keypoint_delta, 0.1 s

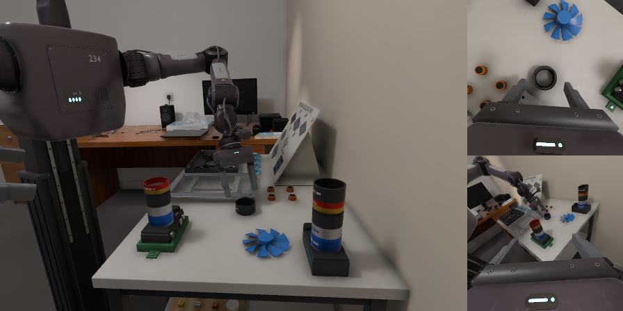R -310 110 350, 65 35 67, 64 22 -74, 110. L 10 302 705, 19 91 -36, -89 1 -46, 78. Base. Camera 1166, -1 27 96, 100 4 0

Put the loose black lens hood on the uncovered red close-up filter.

R499501499 L501504501501498499500499501 B500500500
